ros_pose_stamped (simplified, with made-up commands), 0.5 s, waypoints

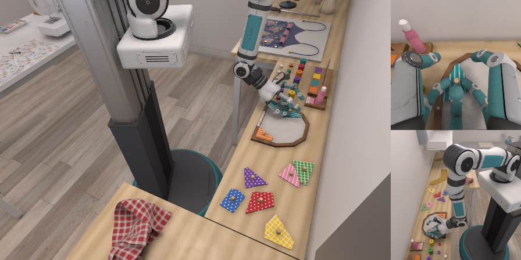R 555 3 31, 76 -31 -58, -66 -37 -66, 51, tips 0 -59 146, 57 -18 147, 12 17 147, 13 -17 93, -19 -6 147. Base. Camera 298 -751 714, -12 67 -73, 99 10 -8
pose: {position: {x: 0.5552, y: 0.0030, z: 0.0306}, orientation: {x: -0.698, y: 0.548, z: -0.444, w: 0.124}}
gripper: {position: 0.0511}
thumb: {thumb_x: 0.0000, thumb_y: -0.0589, thumb_z: 0.1464}
index: {index_x: 0.0566, index_y: -0.0183, index_z: 0.1465}
middle: {middle_x: 0.0122, middle_y: 0.0166, middle_z: 0.1467}
ring: {ring_x: 0.0127, ring_y: -0.0168, ring_z: 0.0927}
little: {little_x: -0.0186, little_y: -0.0063, little_z: 0.1466}
base: {forward: 0.0000, left: 0.0000, turn_left: 0.000}

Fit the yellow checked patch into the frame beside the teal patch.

pose: {position: {x: 0.5523, y: -0.0103, z: 0.0488}, orientation: {x: -0.689, y: 0.560, z: -0.446, w: 0.116}}
gripper: {position: 0.0516}
index: {index_x: 0.0559, index_y: -0.0188, index_z: 0.1467}
middle: {middle_x: 0.0122, middle_y: 0.0164, middle_z: 0.1467}
ring: {ring_x: 0.0127, ring_y: -0.0167, ring_z: 0.0926}
little: {little_x: -0.0196, little_y: -0.0063, little_z: 0.1466}
base: {forward: -0.0002, left: -0.0001, turn_left: 0.000}
